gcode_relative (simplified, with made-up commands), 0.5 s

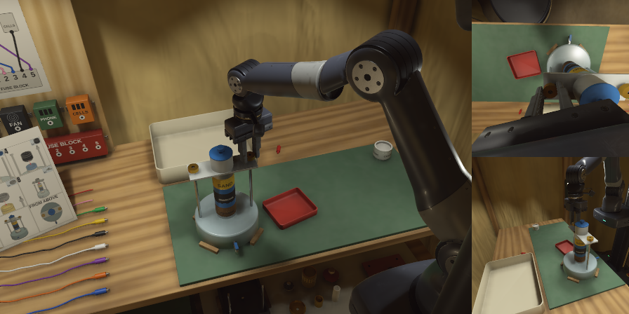R 524 289 1059, 0 0 -100, -31 95 0, 27. Base. Camera -299 498 1761, 75 -16 -64, -24 -97 -5

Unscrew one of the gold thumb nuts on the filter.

G91 G1 X0.2 Y0.3 Z0.0 A0.0 B0.0 C-59.0 S42.0
